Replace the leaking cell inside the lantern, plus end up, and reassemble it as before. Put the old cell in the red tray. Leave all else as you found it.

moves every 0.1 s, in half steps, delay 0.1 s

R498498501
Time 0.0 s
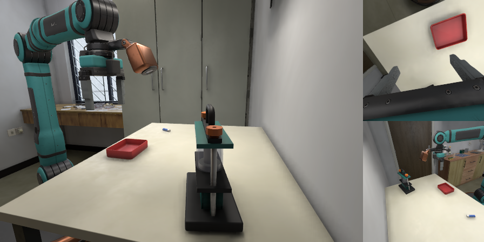C512 R447516381500600500536500593110

R508496498500506500500
R524492493500516500500
R550484482500534500500
R579478472500554500500
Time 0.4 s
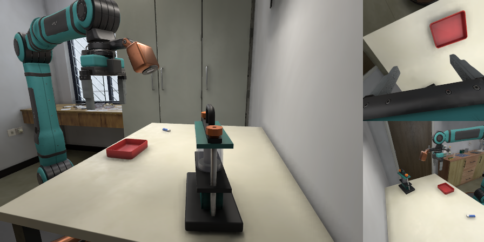C512 R449516380500600500540500592110

R603472462500570500500
R620470455500580500500
R627470451500586500500
R629470452499588498500
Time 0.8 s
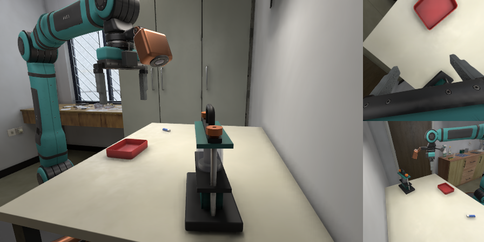C512 R467511373500600500574500567110

R632470452499590498500
R632470452499590498460
R634472451500590500460
R633476450500588500460
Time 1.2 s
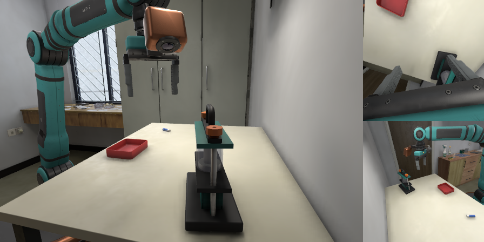C512 R488507365500600500597500525078

R631480451500586500460
R626486454500582500472
R607496460500572500500
R581506471500558500500
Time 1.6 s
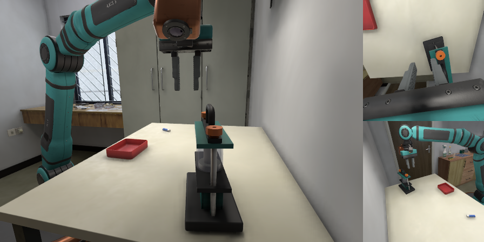C512 R507505357500600500598500481032

R550508482500538500500
R525504492
R511500498499508498500
hold
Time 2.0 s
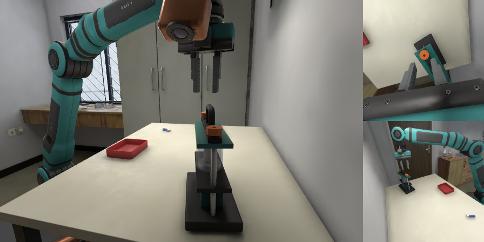C512 R514506355500600500594500465032

hold
hold
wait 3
R496496505
hold
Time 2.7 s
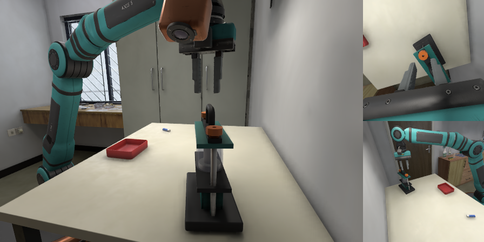C512 R514506355500600500593500464032

hold
R498496504
R499496503
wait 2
R499514503
R499534503501500502500
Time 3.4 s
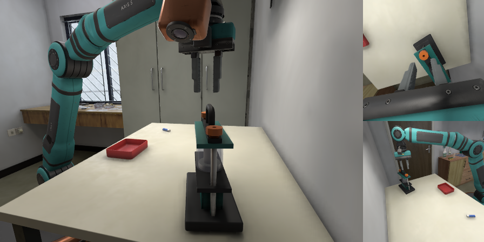C512 R514506355500600500593500464032

R499554503501498502500
R499562503
R499560503
R499550503
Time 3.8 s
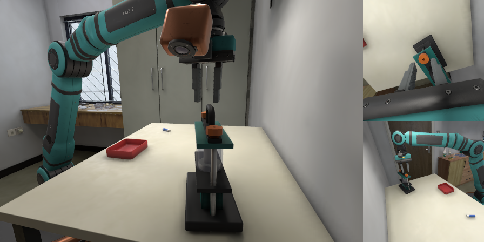C512 R514514355500600501594501465032

R499532503
hold
hold
hold
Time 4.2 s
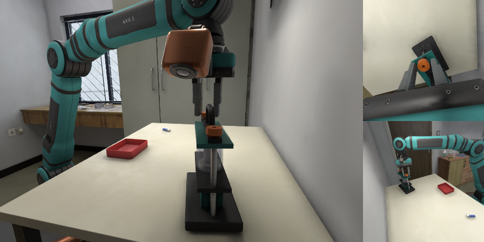C512 R514519355500600501594501465032

hold
R499498503500500500484
hold
hold
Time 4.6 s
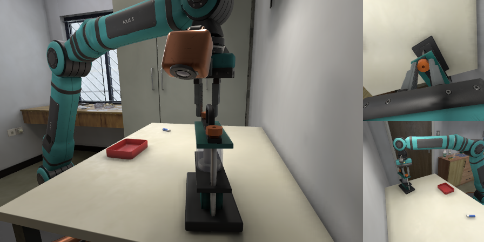C512 R514519355500600500594501465024

hold
R498500504
R498502504500496500490
R497504502500488500500
R497504502500472500500
R497504502500444500500
R498504504500406500500
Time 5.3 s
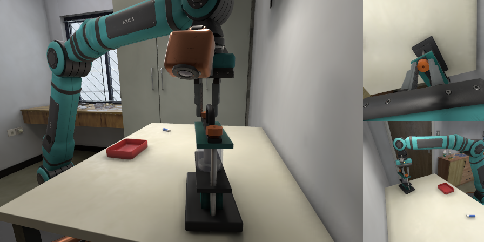C512 R514519355500600500596500472024

R498504504500374500500
R498502504500356500500
R498502504500348500500
R498502504500346500500
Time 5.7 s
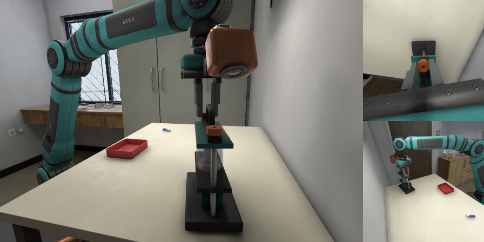C512 R514519355500600500594500535024

R498500504500344500500
R498500504500344500500
R498500504500344500500
R498498504500344500500
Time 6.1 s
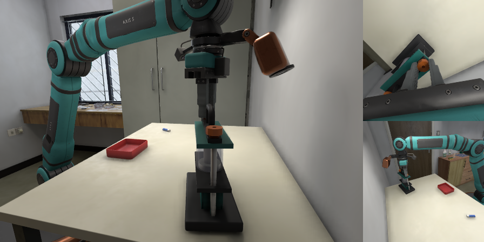C512 R514519355500600500538500592024

R498498504501344502500
R498498504501344502500
R498498504501346502500
R498498504503346501500
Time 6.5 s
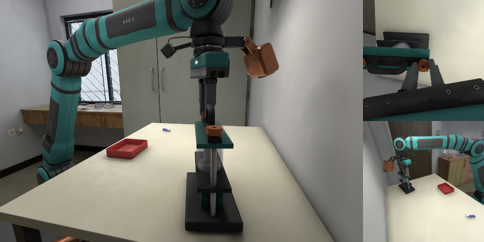C512 R514519355500600499458501591024

R498498504503346501500
R498498504503344501500
R498498504501344502500
R498498504501344502500
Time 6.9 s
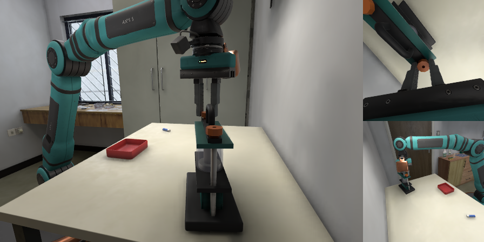C512 R514519355500600500405500531024

R498498504501344502500
R498498504501344502500
R498498504501368502500
R498498504501412502500
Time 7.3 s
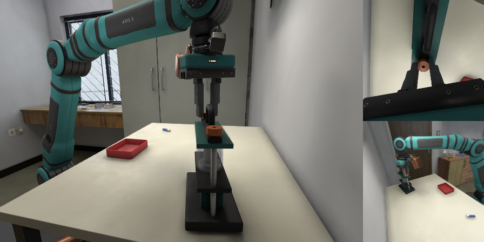C512 R514519355500600500408500460024

hold
hold
hold
hold
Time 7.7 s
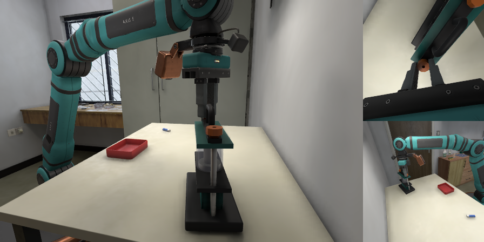C512 R514519355500600501430500429024

R498498504498500501500
hold
hold
R499498503500500500500
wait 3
R499498503500500500510
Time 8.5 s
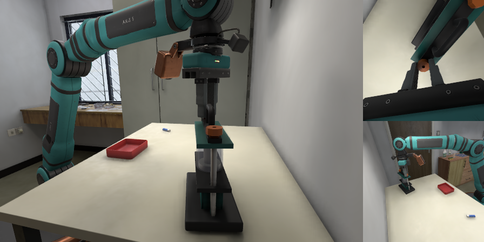C512 R514519355500600501430501429024

R499498503500500500507
hold
hold
R497496502498516501500
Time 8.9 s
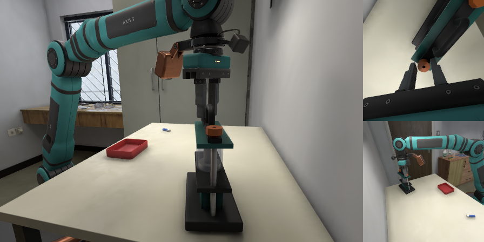C512 R514519355500600501430501429031

R497496502498556501500
R497496502498600501500
R498498504497632499500
R499498503497648499500
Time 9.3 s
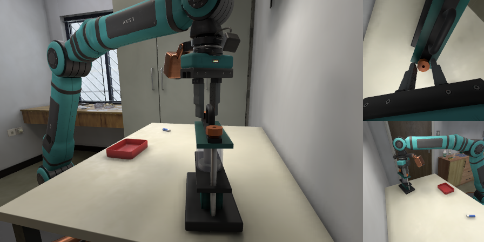C512 R514519355499600500408499462031

R499498503499654498500
R498496501500656500500
R498498501500656500500
R498496501500656500500
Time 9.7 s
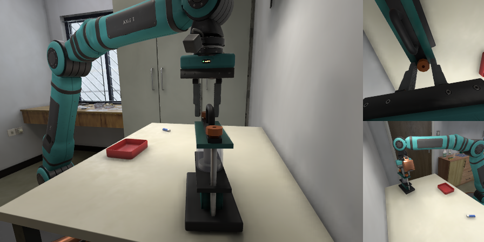C512 R514519355499600500409499542031

R499498503499656498500
R498496504499656498500
R498496504497656499500
R497496502497656499500
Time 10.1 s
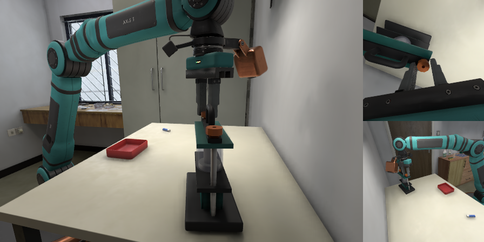C512 R514519355499600500471499596031

R498498501498656501500
R498498501499656498500
R499498503499656498500
R499498503497656499500
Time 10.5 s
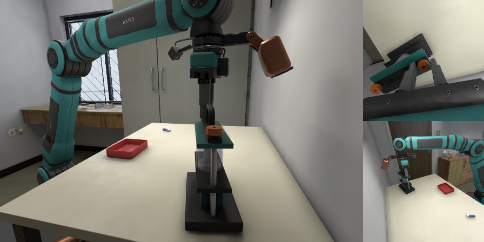C512 R514519355500600500551500586031

R499496503498656501500
R499496503498656501500
R499496503500656500500
R499498503500656500500
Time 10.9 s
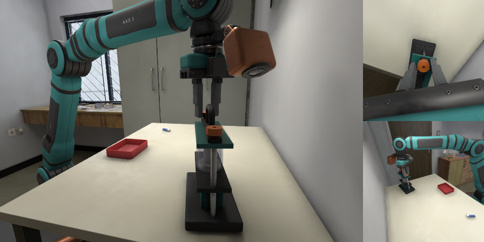C512 R514519355500600500598500519031

R498498501500656500500
R498498501498656501500
R498498501498656501500
R499496503498656501500
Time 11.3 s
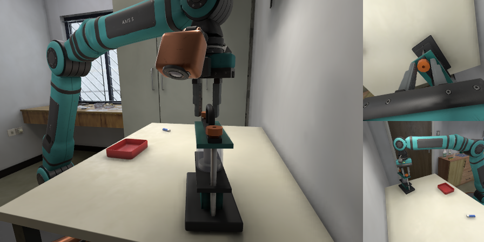C512 R514519355500600500580500440031

R499496503500656500500
R499496503500656500500
R499498503500656500500
R498498501500642500500
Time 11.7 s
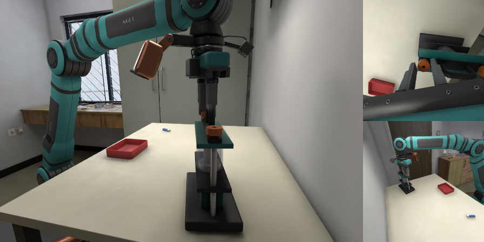C512 R514519355500600500509500400031

R498498501500600500500
hold
hold
hold
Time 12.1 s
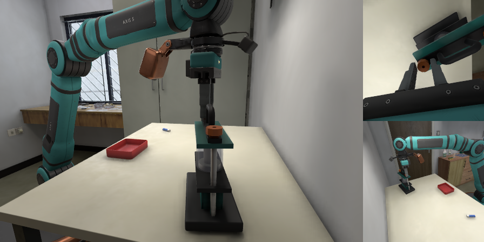C512 R514519355500600500466500406031

hold
hold
R498496504500500500486
hold
hold
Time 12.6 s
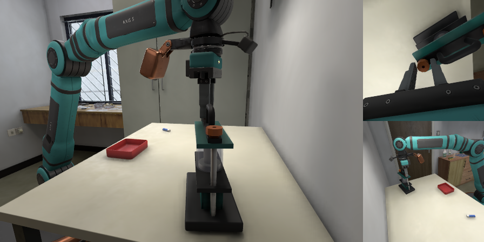C512 R514519355500600500466500406025

hold
R499496503500486500500
R499496503500444500500
R499496503500400500500
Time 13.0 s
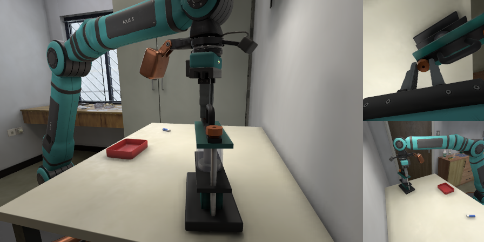C512 R514519355500600500473500404025

R499496503500366500500
R499496503500352500500
R499496503500346500500
R498496504501346502500
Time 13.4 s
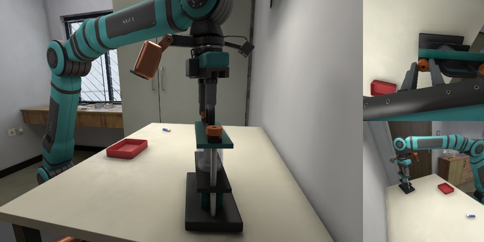C512 R514519355500600500545500411025

R498496504501344502500
R498496504501344502500
R498496504500344500500
R498496504502344499500
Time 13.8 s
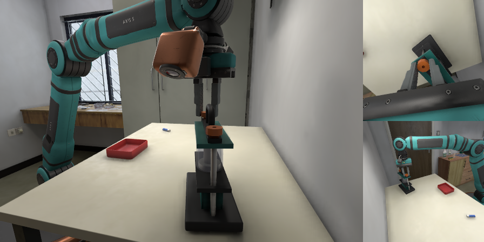C512 R514519355500600500593500463025

R498496504503344501500
R498496504501344502500
R498496504501344502500
R498496504500344500500
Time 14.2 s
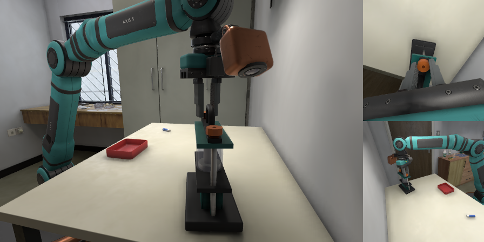C512 R514519355500600500584500554025

R498496504500344500500
R498496504501344502500
R498496504501344502500
R498496504501344502500
